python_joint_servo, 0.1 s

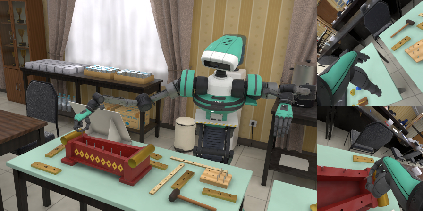R joints 27 58 24 61 34 -68 7, 450 -764 186, 4 -4 -100, 69 -72 6, 0, tips 18 36 105, 19 53 107, 7 44 65, -10 41 57, -22 41 52. L joints 59 92 -34 128 86 -68 25, 437 300 320, 0 0 -100, -97 24 0, 96, tips 15 12 123, 21 -106 124, 4 -106 125, -13 -107 122, -28 -104 102. Torso joints 230. Base. Camera 1902 -36 867, -94 -18 -30, -20 98 4
right.servo_j([0.472, 1.012, 0.424, 1.060, 0.602, -1.178, 0.119])
right.gripper.move(0.000)
right.move_thumb(0.018, 0.036, 0.105)
right.move_index(0.019, 0.053, 0.107)
right.move_middle(0.007, 0.044, 0.065)
right.move_ring(-0.010, 0.041, 0.057)
right.move_little(-0.022, 0.041, 0.052)
left.servo_j([1.029, 1.611, -0.600, 2.240, 1.506, -1.193, 0.438])
left.gripper.move(0.096)
left.move_thumb(0.015, 0.012, 0.123)
left.move_index(0.021, -0.106, 0.124)
left.move_middle(0.004, -0.106, 0.125)
left.move_ring(-0.013, -0.107, 0.122)
left.move_little(-0.028, -0.104, 0.102)
torso.move(0.230)
base.move(0.000, 0.000, 0.000)

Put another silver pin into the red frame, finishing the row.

right.servo_j([0.496, 1.007, 0.403, 1.042, 0.596, -1.161, 0.121])
right.gripper.move(0.001)
right.move_thumb(0.018, 0.040, 0.104)
right.move_index(0.020, 0.050, 0.106)
right.move_ring(-0.010, 0.041, 0.058)
